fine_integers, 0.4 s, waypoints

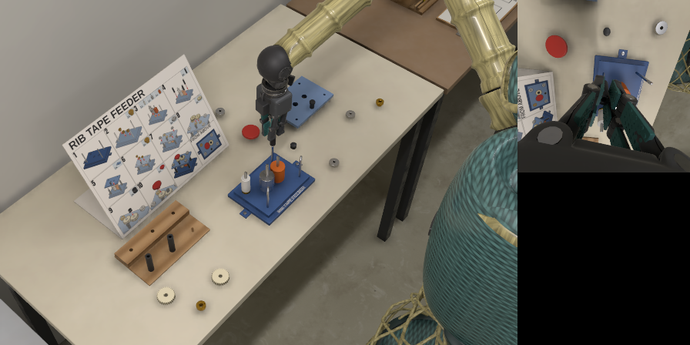R 670 -105 164, 0 0 -100, -92 40 0, 11. Base. Camera 154 985 1486, 28 -56 -78, -89 -46 0
66992,-10533,16413,17270,-26236,47,1068,0,0,0

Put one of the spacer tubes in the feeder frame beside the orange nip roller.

67029,-10463,12382,17275,-26234,47,0,4,3,0
